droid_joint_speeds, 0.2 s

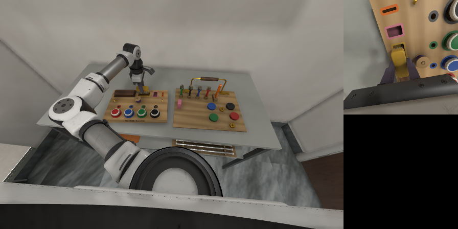R joints -66 91 88 86 89 92 67, 770 228 93, 0 0 -100, -100 -6 0, 31. Torso joints 578. Base. Head 4 56. Camera 241 5 597, 56 4 -83, 7 -100 0

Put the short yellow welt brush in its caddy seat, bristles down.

[0.01, -0.01, 0.02, 0.00, 0.01, -0.02, -0.01, 0.76, 0.000, 0.000, 0.000, 0.00, 0.00, 0.00]
